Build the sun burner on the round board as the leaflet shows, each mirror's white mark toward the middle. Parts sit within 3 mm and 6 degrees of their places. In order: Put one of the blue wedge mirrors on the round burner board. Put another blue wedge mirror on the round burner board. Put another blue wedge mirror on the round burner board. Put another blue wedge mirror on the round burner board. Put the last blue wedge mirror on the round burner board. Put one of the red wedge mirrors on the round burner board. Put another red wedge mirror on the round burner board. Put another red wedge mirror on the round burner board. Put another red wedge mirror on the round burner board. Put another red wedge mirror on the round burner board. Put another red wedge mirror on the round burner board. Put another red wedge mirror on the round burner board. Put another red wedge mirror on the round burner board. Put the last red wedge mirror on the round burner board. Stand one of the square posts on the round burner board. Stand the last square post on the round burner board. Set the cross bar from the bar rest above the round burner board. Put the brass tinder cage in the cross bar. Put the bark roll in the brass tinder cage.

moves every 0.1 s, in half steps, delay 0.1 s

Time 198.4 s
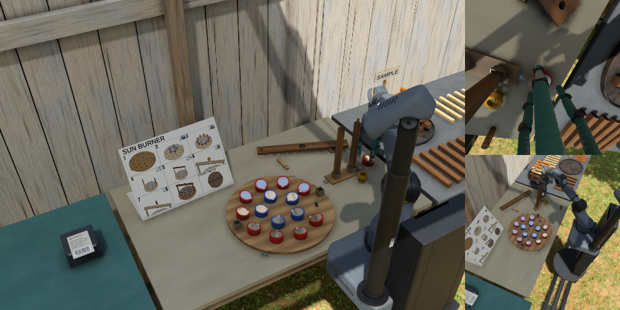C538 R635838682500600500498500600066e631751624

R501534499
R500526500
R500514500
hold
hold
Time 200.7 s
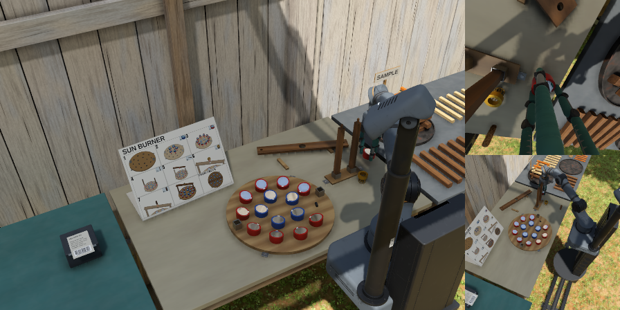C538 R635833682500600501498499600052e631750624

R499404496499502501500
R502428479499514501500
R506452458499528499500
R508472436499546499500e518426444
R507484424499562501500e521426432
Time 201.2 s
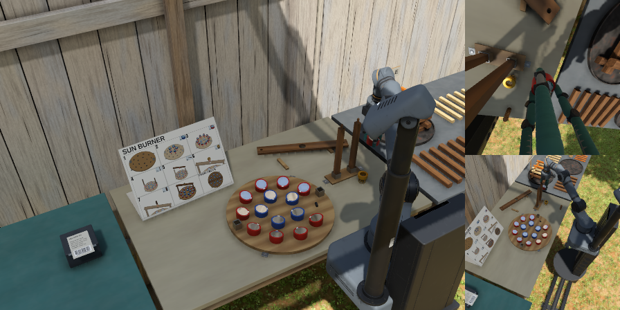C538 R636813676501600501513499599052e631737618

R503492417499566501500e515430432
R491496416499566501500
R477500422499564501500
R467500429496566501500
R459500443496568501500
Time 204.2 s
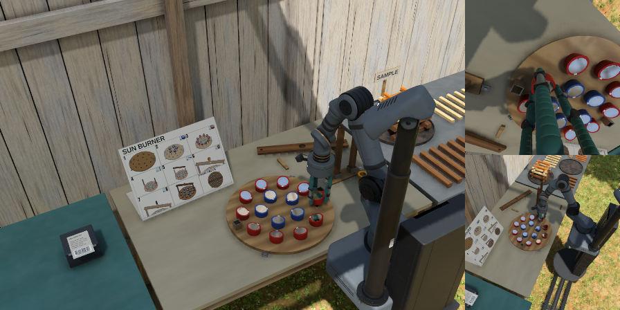C538 R569834612499600500517500401052e589710587

hold
R500500500501500499500
hold
hold
R500512500
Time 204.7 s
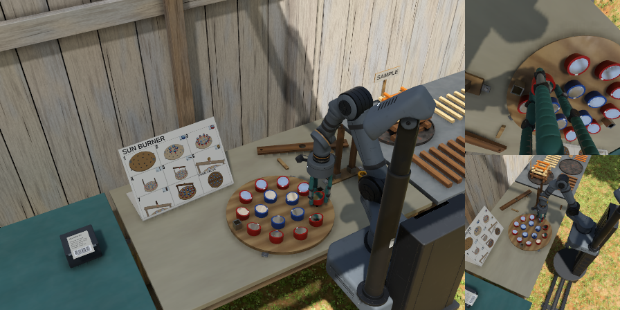C538 R569835612499600501517501401052e588710587

R499522501
R499524501
R500518500
R501514499
R500510500
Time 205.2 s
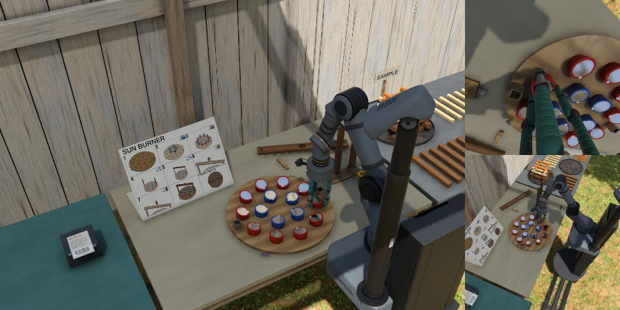C538 R569840612499600501517501401052e586713590

R500508500
R500508500
hold
hold
R500500500500500500512
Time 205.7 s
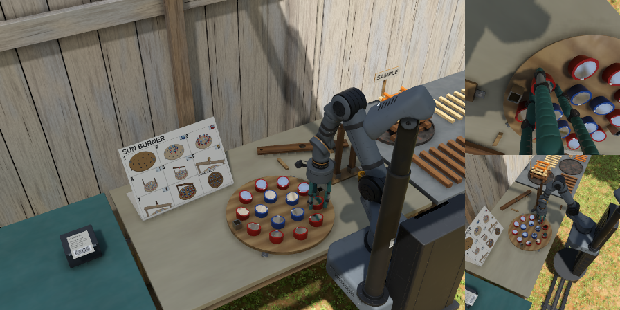C538 R569841612499600501517501401052e584714591

hold
hold
hold
hold
hold
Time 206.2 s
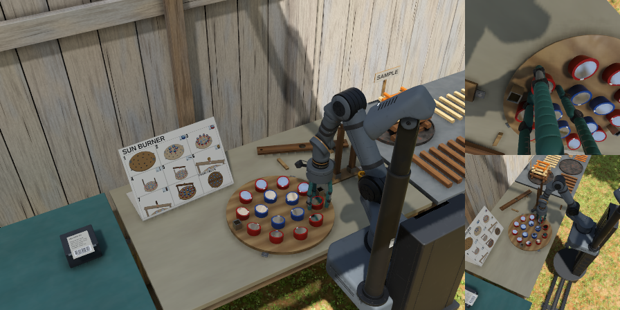C538 R569841612499600501517501401064e584714591

R500480500
R501456501
R505432511
R509418524501498496497
R515418538507490482500
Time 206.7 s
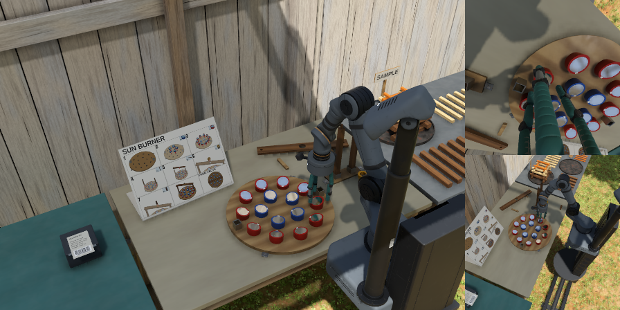C538 R570830614499600501517501401064e589710586

R520422550513484465500
R523426558516484459500
R523426564515486461500
R526424564513486462500
R526424564513486462497
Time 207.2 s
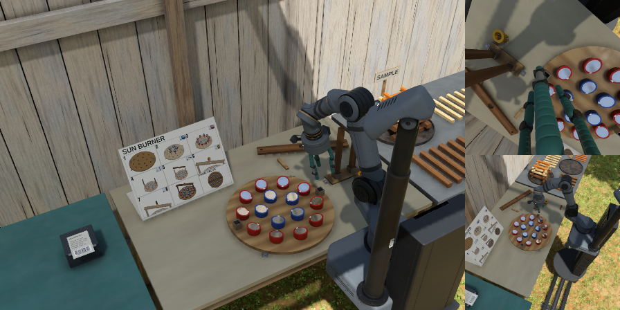C538 R576809628527595514531506405061e587706579

R524424563513486462500
R524426560512488461496
R526428558514486454500
R525434557512486452500
R520448550508490468500
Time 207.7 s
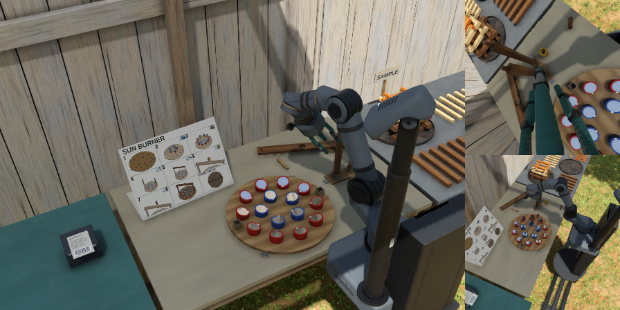C538 R582791642553580528543503410056e578709581

R521466541503496486500
R519486526
R514502512
R506506503
R501504501
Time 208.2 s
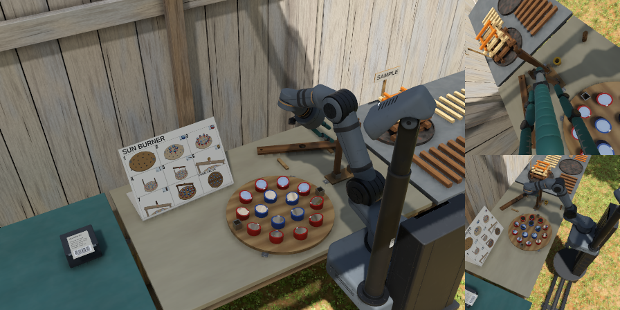C538 R587783651562571532546500411056e576711584

hold
hold
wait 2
R508510503501500499500
R520520506
R527526510
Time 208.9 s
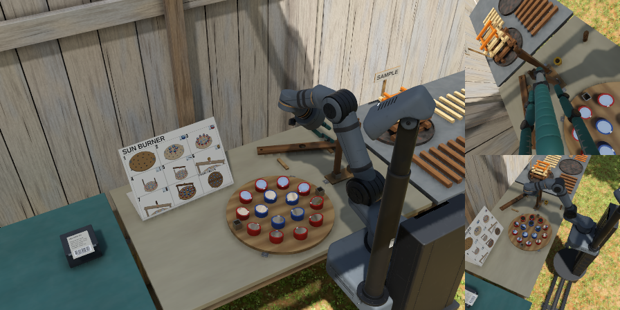C538 R588784652563571533547500412056e576711585

R529530513
R529532513
R527530513
R520524512
R514518509
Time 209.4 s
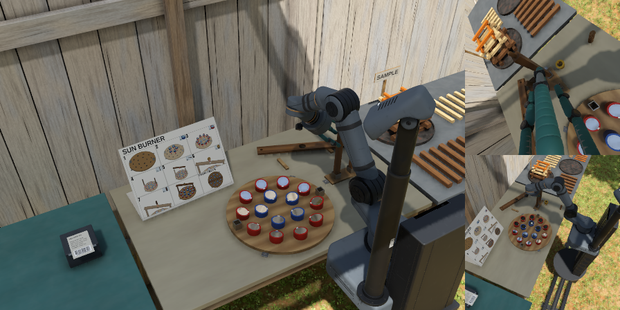C538 R595792655563570533546500411056e579713589

R508508503
R503502500
hold
hold
hold
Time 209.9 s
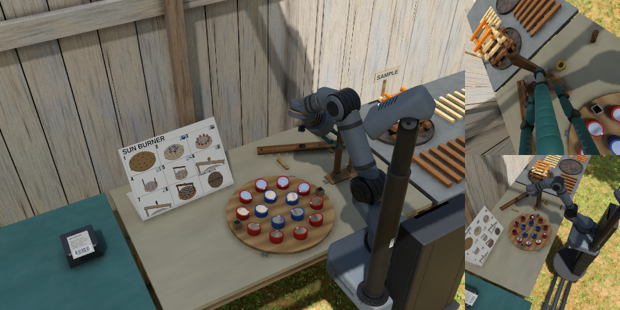C538 R597795656563570533547500412056e579713590

R500500500500500500466
hold
hold
hold
hold
hold
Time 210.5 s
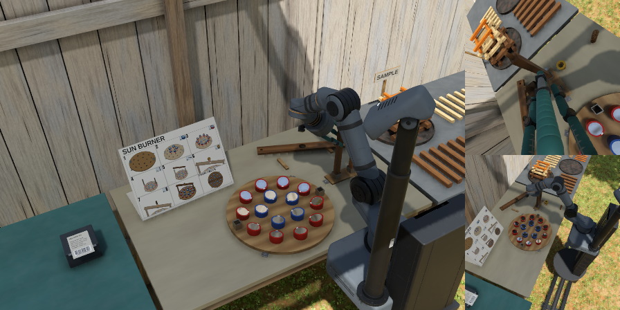C538 R597795656563570533547500412035e579713590

hold
hold
hold
R500500500500500500490
hold
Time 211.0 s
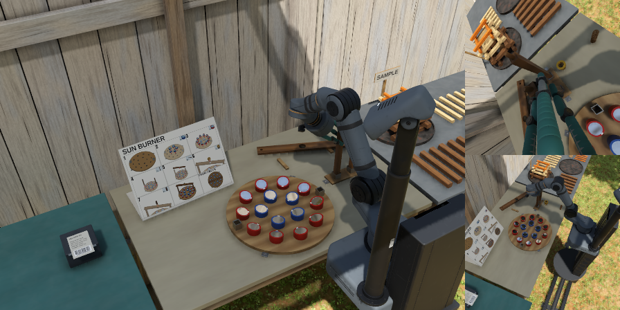C538 R597795656563570533547500412030e579713590

hold
hold
hold
R500478500
R500454500
R496438496
